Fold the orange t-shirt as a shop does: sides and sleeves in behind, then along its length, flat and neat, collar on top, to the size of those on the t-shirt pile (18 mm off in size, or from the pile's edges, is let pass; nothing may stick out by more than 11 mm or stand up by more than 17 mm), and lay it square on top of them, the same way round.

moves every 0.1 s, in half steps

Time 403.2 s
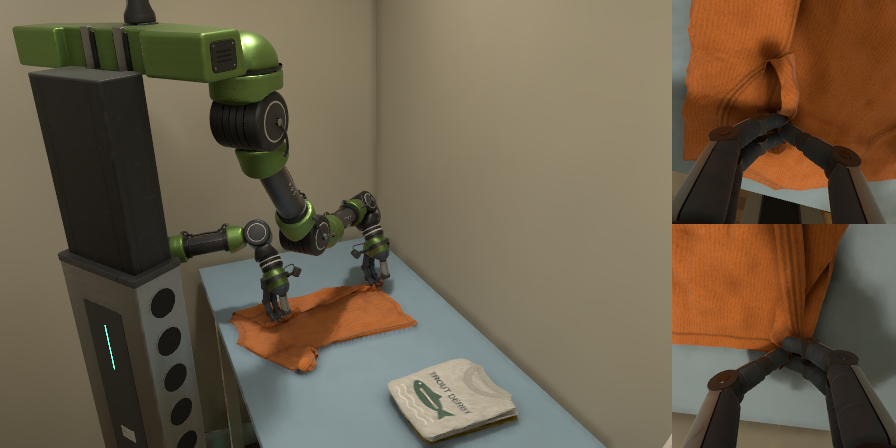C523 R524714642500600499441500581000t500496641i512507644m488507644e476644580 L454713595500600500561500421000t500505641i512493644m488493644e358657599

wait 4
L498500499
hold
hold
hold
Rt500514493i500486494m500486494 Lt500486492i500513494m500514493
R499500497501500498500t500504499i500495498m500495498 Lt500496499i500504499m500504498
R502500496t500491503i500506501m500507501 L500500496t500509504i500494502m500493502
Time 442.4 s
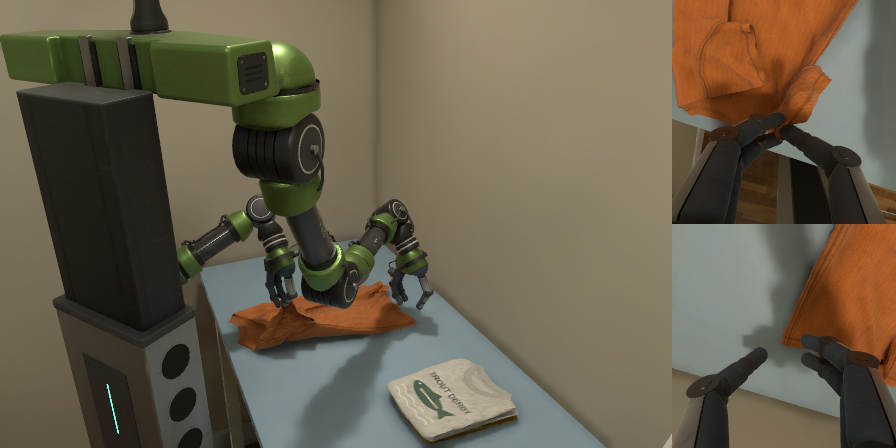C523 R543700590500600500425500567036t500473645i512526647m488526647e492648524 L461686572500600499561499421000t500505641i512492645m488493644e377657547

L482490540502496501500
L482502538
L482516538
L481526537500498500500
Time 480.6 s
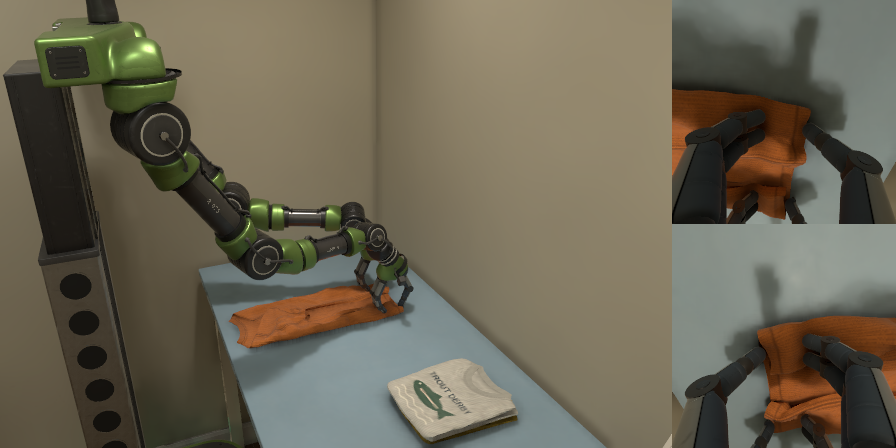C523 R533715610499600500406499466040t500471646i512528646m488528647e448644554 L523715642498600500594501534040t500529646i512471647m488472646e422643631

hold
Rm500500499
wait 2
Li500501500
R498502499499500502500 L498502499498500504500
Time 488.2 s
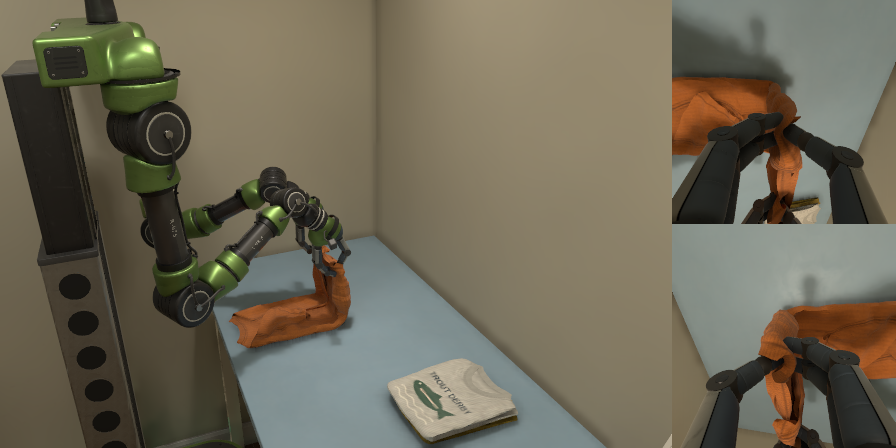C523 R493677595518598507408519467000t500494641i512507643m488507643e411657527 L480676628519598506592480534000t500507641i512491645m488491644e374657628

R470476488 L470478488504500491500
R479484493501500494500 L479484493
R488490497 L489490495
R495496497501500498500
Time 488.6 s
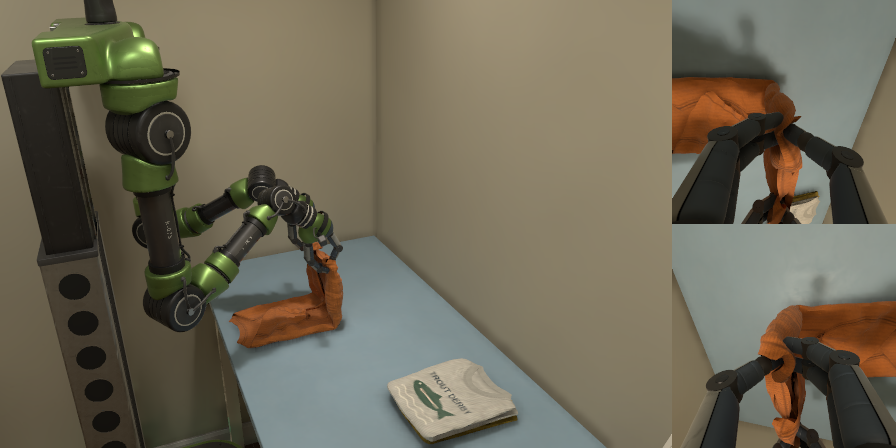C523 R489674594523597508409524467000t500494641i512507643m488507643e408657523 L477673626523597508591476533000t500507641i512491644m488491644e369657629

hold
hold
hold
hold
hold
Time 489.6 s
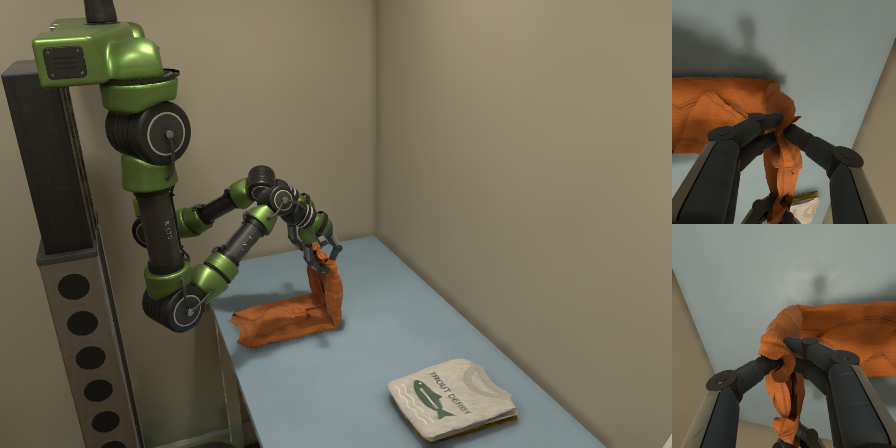C523 R488674594522597508409524467000t500494641i512507643m488507643e407657523 L477673626523597508591475533000t500507641i512491644m488491644e369657628

R507498503 L507498503 B496500500
R509498504 L509498504 B495500500
R512498503 L512498503 B494500500
R514498504 L514498504 B493500500
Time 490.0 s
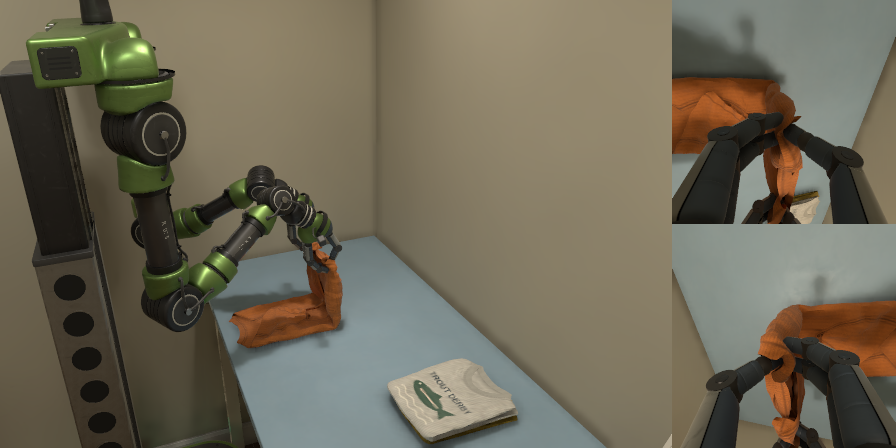C523 R488674594522597508409524467000t500494641i512507643m488507643e407657524 L476673626523597508591475533000t500507641i512491644m488491644e369657627

R514498504 L514498504 B493500500
R515498507 L515498507 B492500500
R518500508 L518500508 B491500500
R521500507 L521500507 B491500500
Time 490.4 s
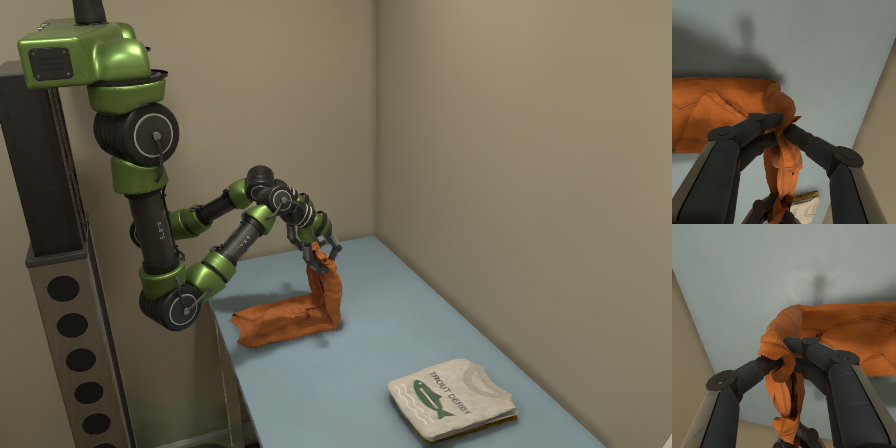C523 R488674594522597508409524467000t500494641i512507643m488507643e405657525 L476673626523597508591475533000t500507641i512491644m488491644e368657626

R521498507 L523498508 B490500500
R523498508 L523498508 B489499500
R524498509 L524498509 B488499500
R524498509 L524498509 B488500500
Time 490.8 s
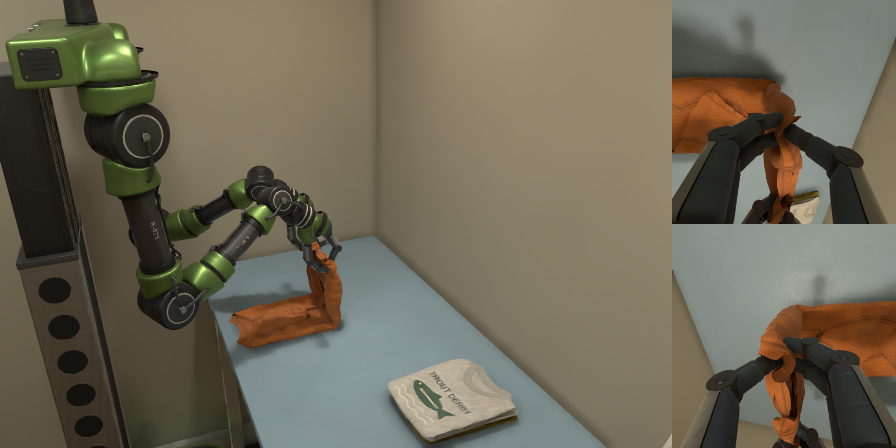C523 R488674594522597508409524467000t500494641i512507643m488507643e404657526 L476673626523597508591475533000t500507641i512491644m488491644e368657624

R526498510 L526498510 B488500500
R528498511 L527498513 B487500501
R530500512 L530500512 B486500501
R532500512 L531498510 B486500500
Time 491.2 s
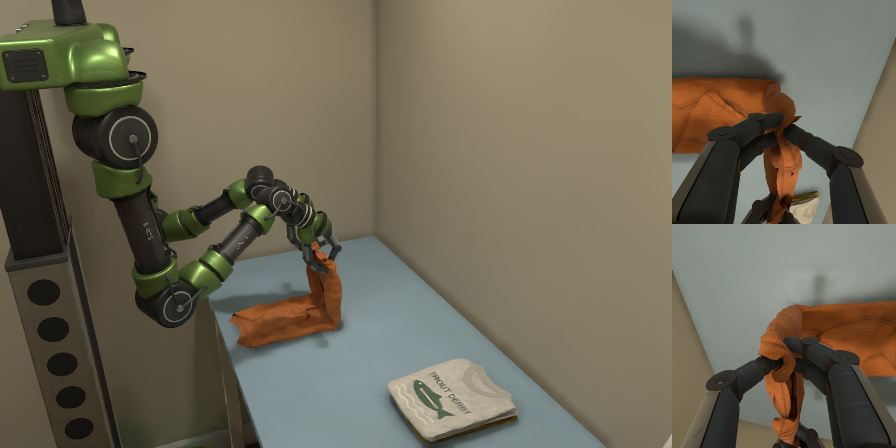C523 R488674594522597508409524467000t500494641i512507643m488507643e402657527 L476673626523597508591475534000t500507641i512491644m488491644e367657622

R532498512 L530498512 B486500500
R534498511 L534498513 B485500500
R534498511 L535500514 B484500500
R534498513 L535498514 B484500500
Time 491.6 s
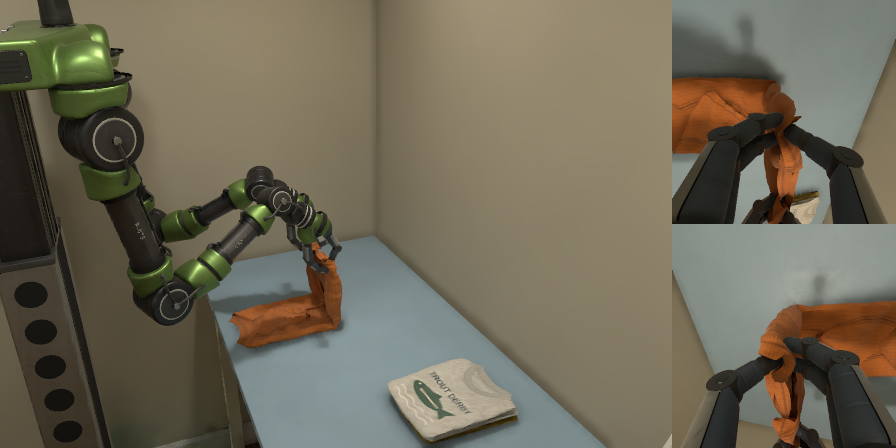C523 R488674594522597508409524467000t500494641i512507643m488507643e400656528 L476673626523597508591475534000t500507641i512491644m488491644e367656620

R535496514 L534498513 B484500500
R535498514 L535498514 B483500500
R537498515 L538498513 B483499500
R538498513 L540498514 B483499500
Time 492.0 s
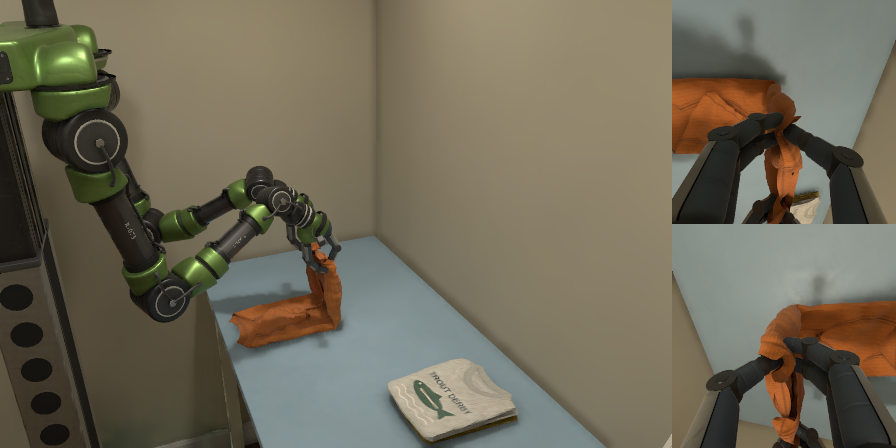C523 R488674594522597508409524467000t500494641i512507643m488507643e398654530 L476674626523597508591475534000t500507641i512491644m488491644e366655617

R540498514 L538498513 B483500500
R540500514 L540498514 B482500500
R539498516 L539498516 B482500500
R537498515 L539496516 B482500500
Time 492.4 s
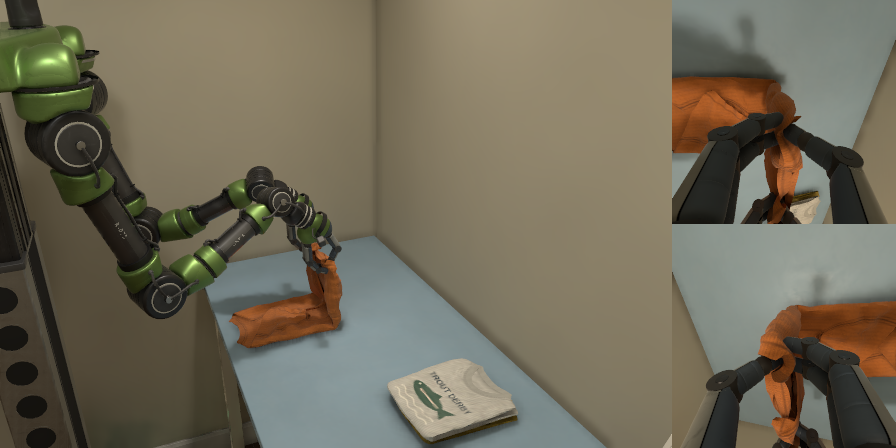C523 R488674594522597508409524467000t500494641i512507643m488507643e397653531 L476674626523597508591475534000t500507641i512491644m488491644e365653615

R540498514 L539496516 B482500500
R540498514 L539498516 B482500500
R540498514 L540498514 B482500501
R539496516 L540498514 B482500501
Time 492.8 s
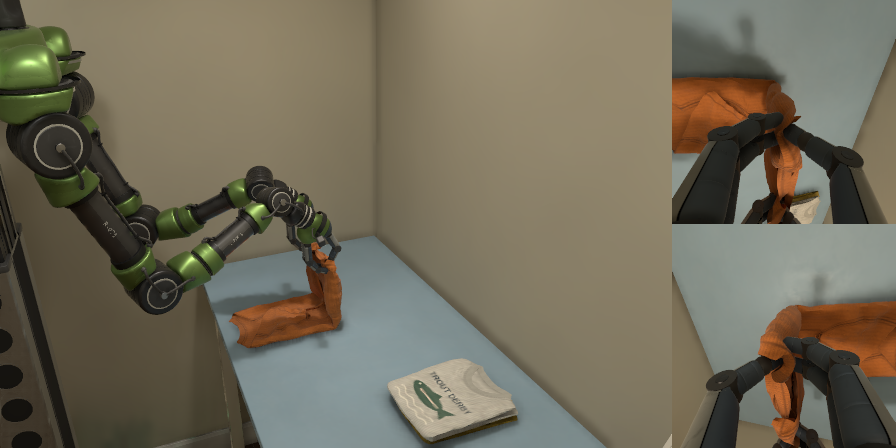C523 R488674594522597508409524466000t500494641i512507643m488507643e395650531 L476673626523597508591475534000t500507641i512491644m488491644e364651613

R539498516 L539498516 B482499500
R539498516 L539498516 B482499500
R540498514 L539498516 B482500500
R540498514 L540498514 B483500500
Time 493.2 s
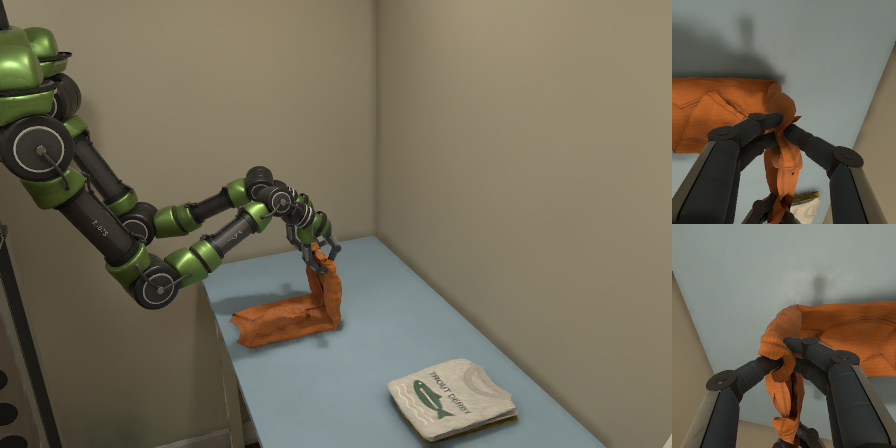C523 R488674594522597508409524466000t500494641i512507643m488507643e393647532 L476673626523597508591475534000t500507641i512491644m488491644e363648612

R537496515 L537498515 B483500500
R537498515 L537498515 B483500500
R537498515 L537498515 B483500500
R536498512 L535496514 B484500500
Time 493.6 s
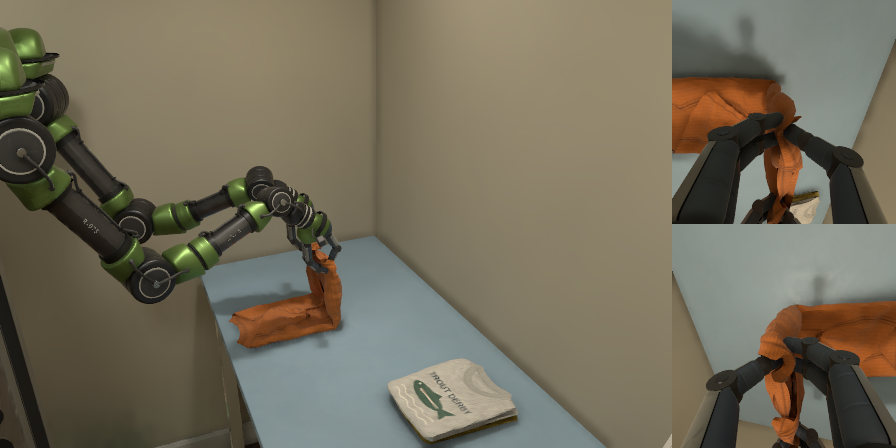C523 R488674594522597508409524466000t500494641i512507643m488507643e392644533 L476673626523597508591475534000t500507641i512491644m488491644e363645610

R534498511 L534498513 B484500500
R534498511 L534498511 B484500500
R534498513 L534498513 B485499500
R532496512 L532498512 B485500500
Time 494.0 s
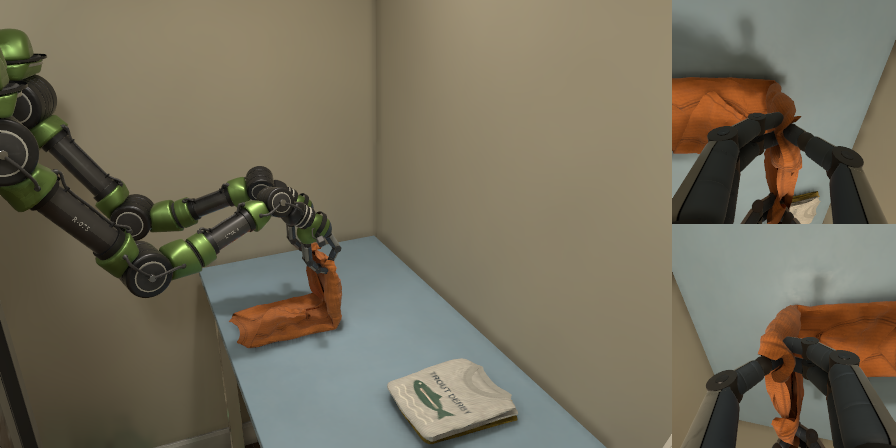C523 R488674594522597508409524466000t500494641i512507643m488507643e390640533 L476673626523597508591475534000t500507641i512491644m488491644e362641609

R532498512 L532498512 B486500500
R530498512 L530498512 B486500500
R528498511 L530496512 B487499501
R528498511 L528498511 B487500501
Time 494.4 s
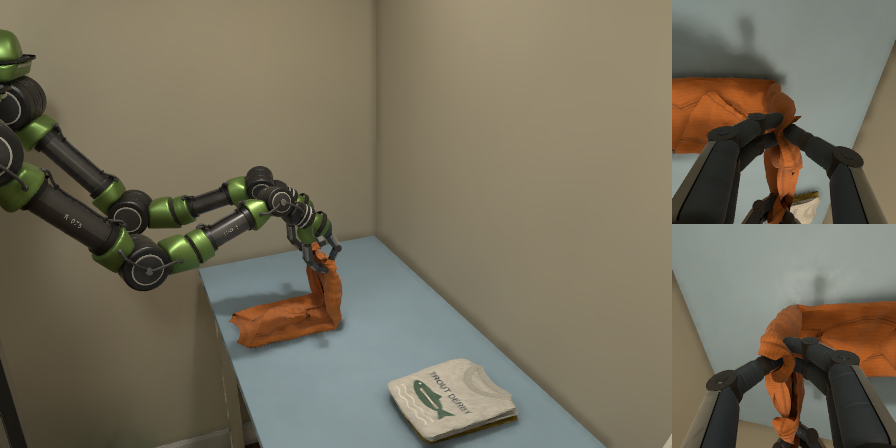C523 R488674594522597508409524466000t500494641i512507643m488507643e389637533 L476674626523597508591475534000t500507641i512491644m488491644e361637608

R526498510 L526496510 B488500500
R526496510 L524498509 B488500499
R523498508 L524498509 B489500500
R522496506 L521498507 B490500500
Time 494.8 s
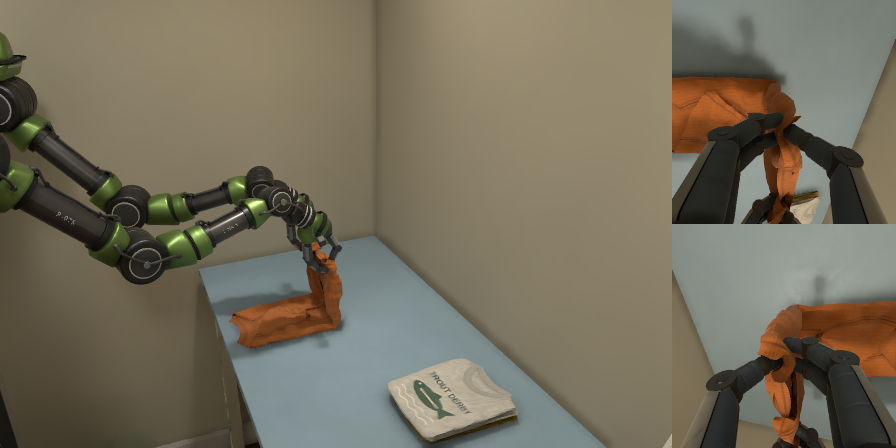C523 R488674594522597508409524466000t500494641i512507643m488507643e388633534 L476674626523597508591475534000t500507641i512491644m488491644e361634607

R519498507 L520496509 B491500500
R519496507 L518498508 B491500500
R517500506 L517498506 B492500500
R515496505 L514498504 B493500500
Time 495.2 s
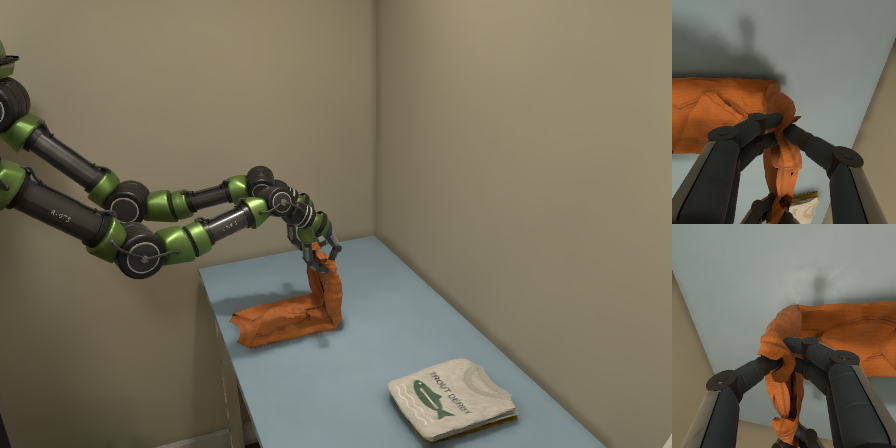C523 R488674594522597508409524466000t500494641i512507643m488507643e388630534 L476673626523597508591475534000t500507641i512491644m488491644e361631607

R514498504 L514498504 B493500500
R511498505 L513498506 B494500500
R511498505 L509498504 B495500500
R509496504 L507498503 B496500500
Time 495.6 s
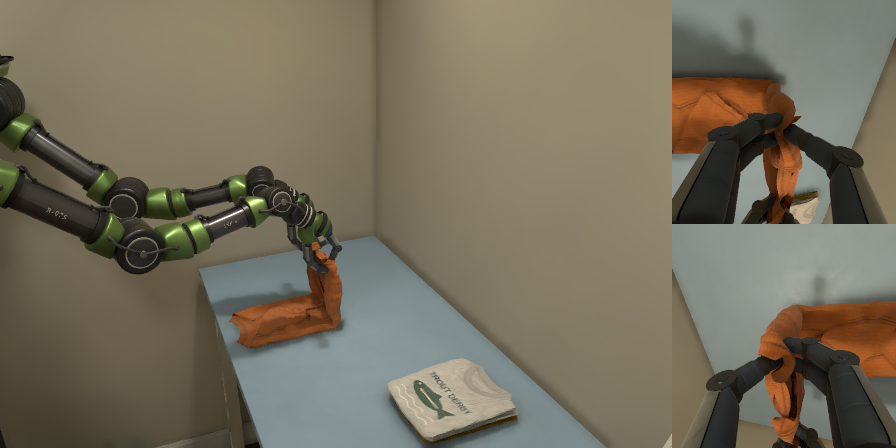C523 R488674594523597508409524466000t500494641i512507643m488507643e388627535 L476673626523597508591475534000t500507641i512491644m488491644e361628606

R507498503 L507498503 B496500500
R504498502 L505496503 B497500500
hold
R500498500 L500498500 B499500500
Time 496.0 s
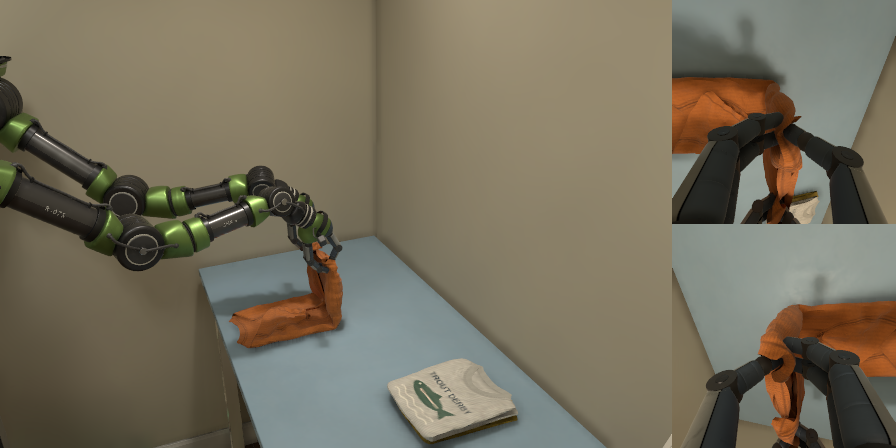C523 R488674594523597508409524466000t500494641i512507643m488507643e388626535 L476673626524597508591475534000t500507641i512491644m488491644e361627606

hold
hold
hold
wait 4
R495498497 L495498497
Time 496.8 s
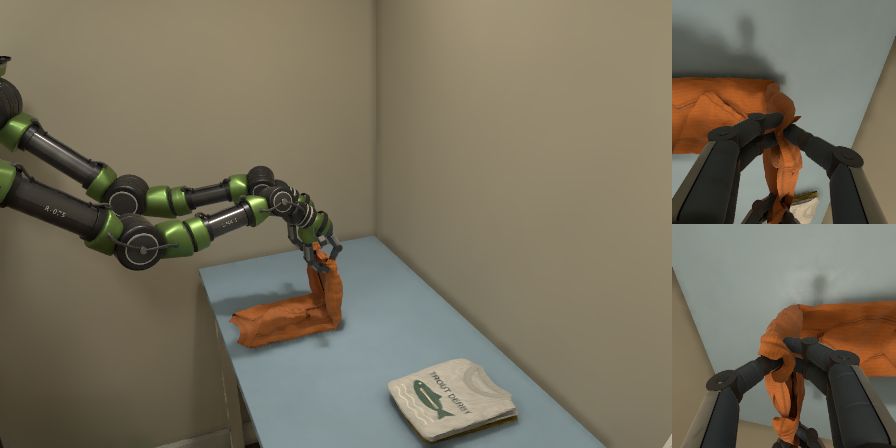C523 R489674594523597508409524466000t500494641i512507643m488507643e388625535 L477673626523597508591475534000t500507641i512491644m488491644e361627606

R493500497 L493500497
R485502493501500498500 L485502495501500498500
R479506493 L479506493
R472508489502500496500 L472508489502500496500
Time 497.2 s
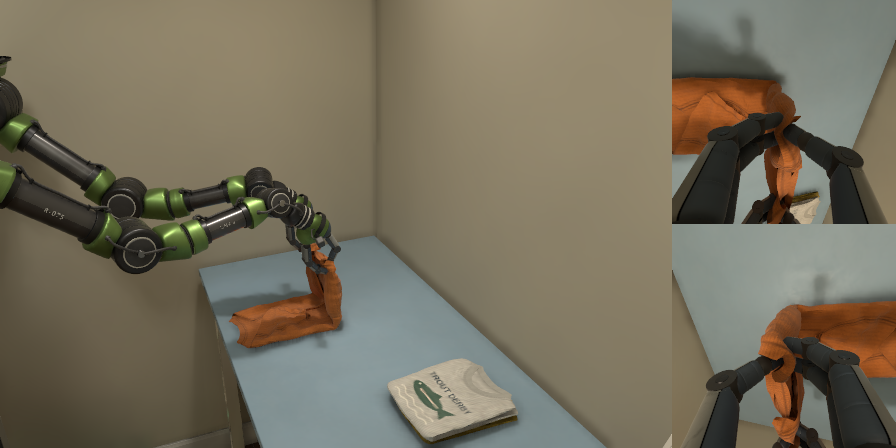C523 R487675594523597508409525466000t500494641i512507643m488507643e386628534 L475674626524597509591475534000t500507641i512491644m488491644e359629606

R468512488503500495500 L468512488502500496500
R465516486503500495500 L465516486503500495500
R463518485503500495500 L462518487
R463520485503500495500 L462518487503500495500
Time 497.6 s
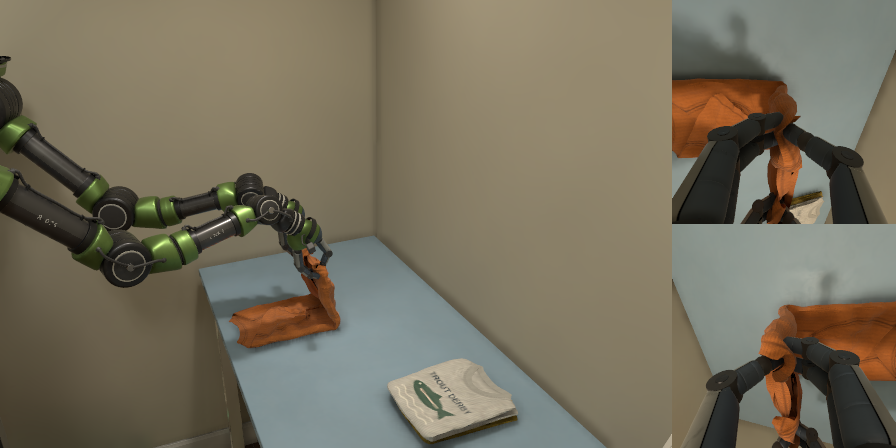C523 R482677592526596510410528467000t500494641i512507643m488507643e380634531 L470677624526596510590472533000t500507641i512491644m488491644e353635604

R463520485503500495500 L462520487t500481490
R462522487503500495500 L463522485503500495500
R464522488501500494500 L463522485503500495500
R466524489501500494500 L463524485503500495500i500517492
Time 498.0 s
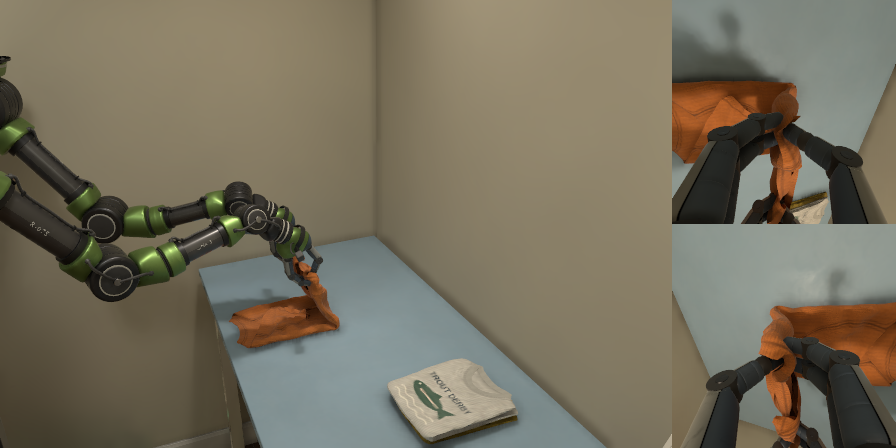C523 R476681590529595511411531467000t500494641i512507643m488507643e373640527 L464680622529595511589469533000t500507642i512491644m488491645e345641603

R466526487501500494500 L465526486503502495500
R466528487503500495500 L466528487503502495500
R466530487503500495500 L466530487501500494500
R468530488503500493500 L466530489502500492500m500517492
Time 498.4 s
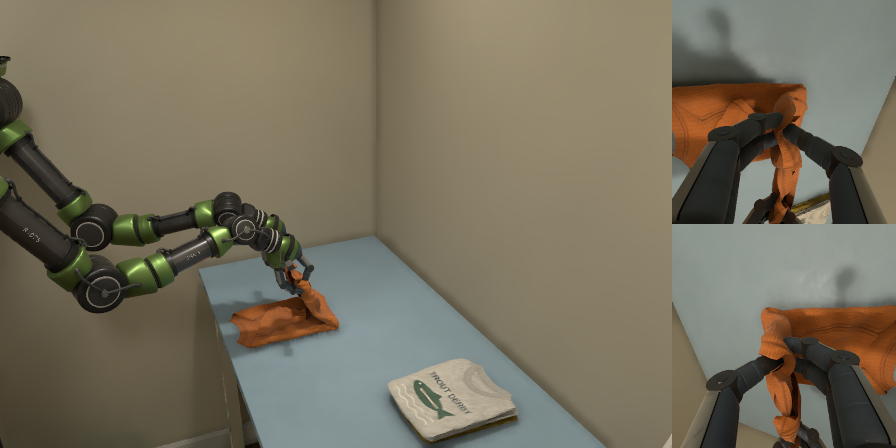C523 R470686588532594512412535467000t500494641i512507643m488507643e367644523 L458685619532594512588466532000t500507642i512491645m488491645e338645602

R467532489 L466532489503500493500
R469532490503500493500 L468532488503500493500
R469532490503500493500 L468532488503500495500
R468534488 L468534488503500495500
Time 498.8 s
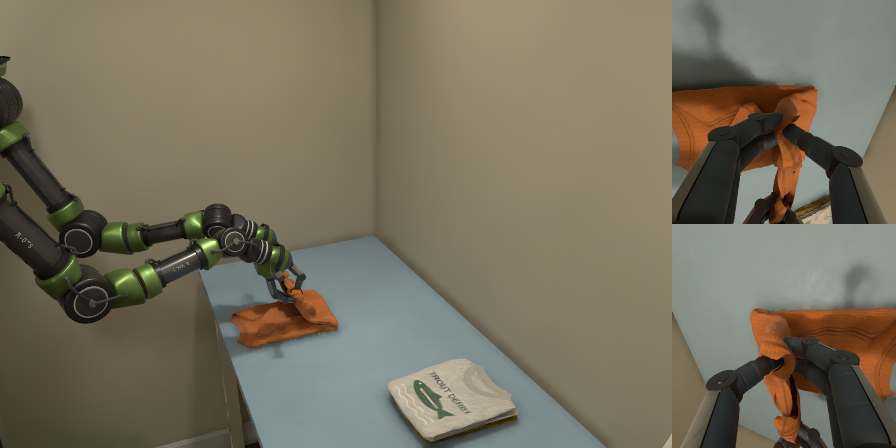C523 R465692586536592513413538468000t500494641i512507643m488507643e361648520 L453691618536592513587462532000t500507642i512491645m488491645e331649601

R468530488503500495500 L468532488503500493500
R470530488503500495500 L466534487
R468530488503500493500 L468532488501500494500
R470530488503500493500 L468530488501500494500
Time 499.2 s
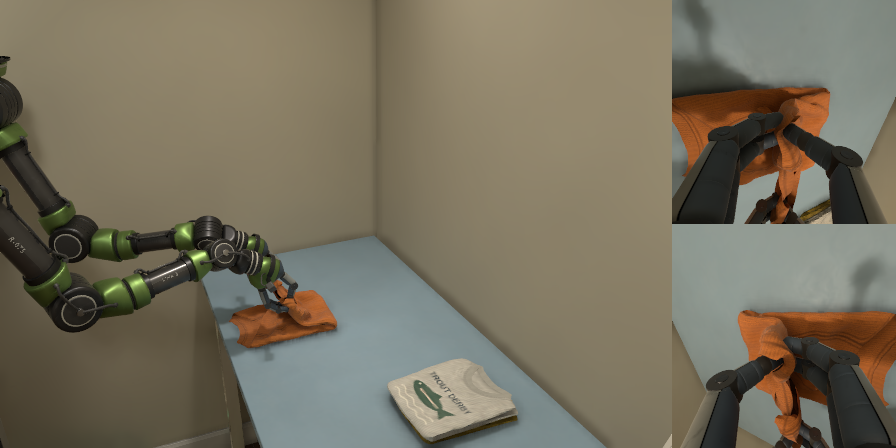C523 R461697584539591515415542469000t500494641i512507643m488507643e356651516 L448697616539591514586459531000t500507642i512491645m488491645e324652600

R468530488 L468530488503500493500
R470530488501500494500 L468530488503500493500
R470528488501500494500 L468530488503500495500
R467530489503500495500 L468530488501500494500
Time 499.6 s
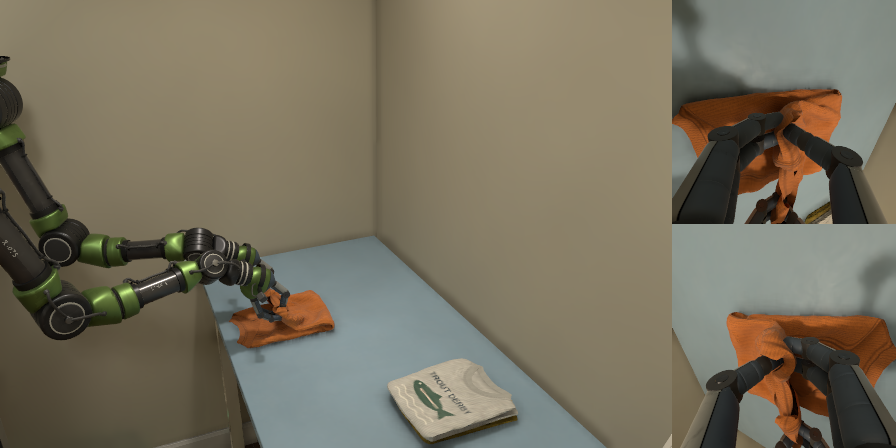C523 R456703582542589515416545469000t500494641i512507643m488507643e351653513 L443702614542589516584455530000t500507642i512491645m488491645e318654599

R470528488503500495500 L468530488503500495500
R470528488503500495500 L470530488503500495500
R472526489503500495500 L472528489503500495500
R476524491503500495500 L476524491
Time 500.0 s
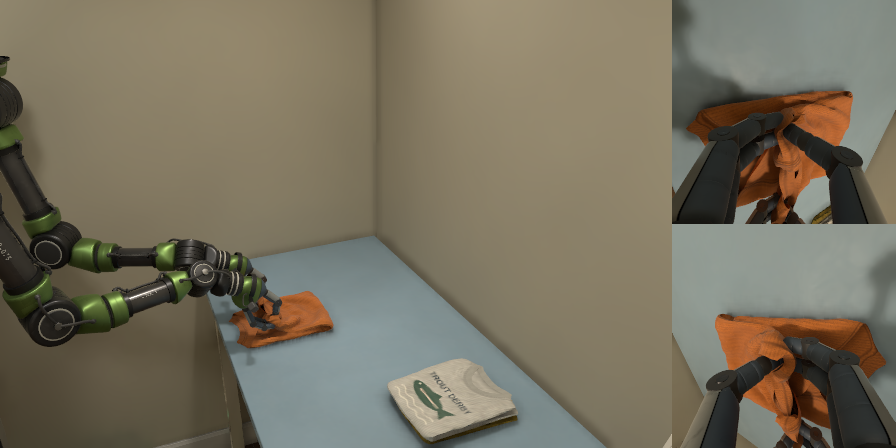C523 R451707581545588517418548470000t500494641i512507643m488507643e346655510 L438707612545588517582452530000t500507642i512492645m488491645e312655598

R479520493 L477520492502500496500
R485512495 L485512495
R489508495501500498500 L489508495
L495504497501500498500
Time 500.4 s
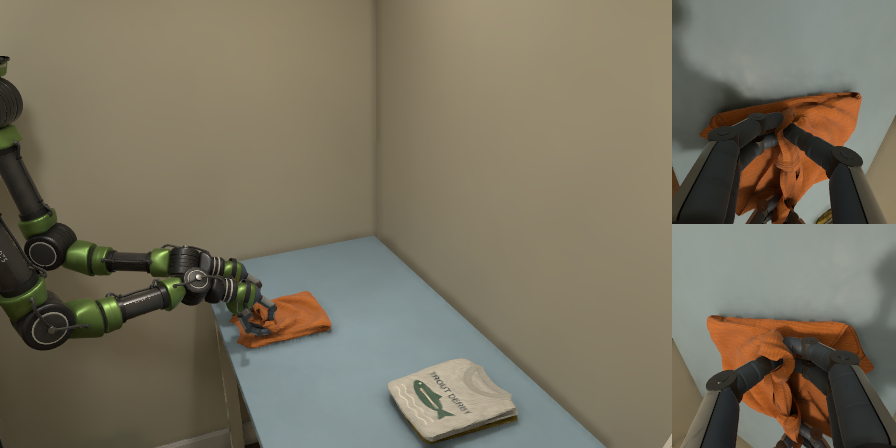C523 R448710580547587517419550470000t500494641i512507643m488507643e344655508 L435710611546587517582450530000t500507642i512492645m488491645e309656598

hold
hold
R498498499
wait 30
R498500499 L496498498
R496502498 L495500497
